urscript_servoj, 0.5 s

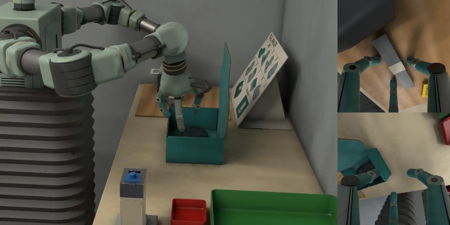R joints 98 55 -87 103 -108 97 -11, 508 -251 190, 14 27 -95, -84 -47 -26, 69, tips 0 -43 147, 37 21 147, -37 21 147. L joints 90 67 -105 96 -118 89 4, 459 435 22, 0 0 -100, 100 0 0, 66, tips 0 40 146, 36 -21 146, -35 -21 146. Torso joints 316. Base. Camera 515 -1665 707, -3 94 -34, 100 4 3
servoj([1.7061, 0.9686, -1.5162, 1.8059, -1.8929, 1.6933, -0.1981]) # right
rq_move(131) # right
set_thumb([0.000, -0.043, 0.147]) # right
set_index([0.037, 0.021, 0.147]) # right
set_middle([-0.037, 0.021, 0.147]) # right
servoj([1.5716, 1.1713, -1.8382, 1.6816, -2.0537, 1.5510, 0.0624]) # left
rq_move(136) # left
set_thumb([0.000, 0.040, 0.146]) # left
set_index([0.036, -0.021, 0.146]) # left
set_middle([-0.035, -0.021, 0.146]) # left
set_torso([0.316])
set_base([0.000, 0.000, 0.0000])

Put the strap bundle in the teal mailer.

servoj([1.7060, 0.9650, -1.5172, 1.8014, -1.8928, 1.6940, -0.1995]) # right
rq_move(130) # right
set_middle([-0.037, 0.022, 0.147]) # right
servoj([1.5590, 1.1690, -1.8385, 1.6765, -2.0528, 1.5337, 0.0668]) # left
rq_move(175) # left
set_thumb([0.000, 0.030, 0.147]) # left
set_index([0.037, -0.021, 0.147]) # left
set_middle([-0.030, -0.017, 0.147]) # left
